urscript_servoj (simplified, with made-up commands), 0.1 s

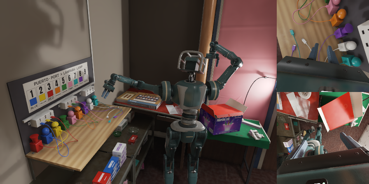R joints 2 143 34 89 -31 112 -152, 303 -286 415, 0 0 -100, 0 -100 0, 110. L joints 84 36 69 87 -85 -79 13, 95 773 173, -33 48 -81, 73 68 10, 30. Torso joints 494. Base. Camera -1533 513 827, 94 -3 -35, -4 -100 0
right: servoj([0.0336, 2.5039, 0.5900, 1.5536, -0.5388, 1.9508, -2.6498])
right: rq_move(0)
left: servoj([1.4589, 0.6363, 1.2004, 1.5181, -1.4839, -1.3805, 0.2341])
left: rq_move(186)
set_torso([0.494])
set_base([0.000, 0.000, 0.0000])

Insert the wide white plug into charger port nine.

left: servoj([1.4283, 0.6522, 1.2144, 1.4982, -1.5389, -1.3964, 0.3988])
